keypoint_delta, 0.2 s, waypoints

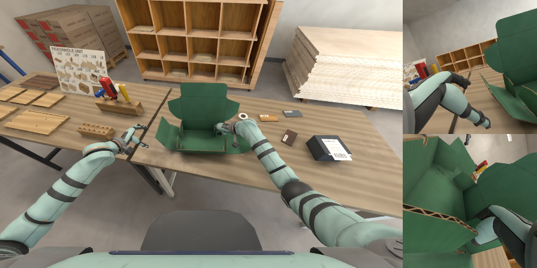R 94 580 466, -12 96 26, -81 -24 54, 0, tips 14 38 101, 17 47 104, 5 47 103. L -253 488 371, 49 79 37, 19 32 -93, 77, tips 13 6 105, 18 -85 106, 4 -84 105. Base. Head 0 49. Camera 608, 0 78 62, 100 0 0

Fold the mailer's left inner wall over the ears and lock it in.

R500504501500500498500500498t508520489i500478487m499491496 L509537503500497505499501496t500500500i500500500m500500500 B500500500
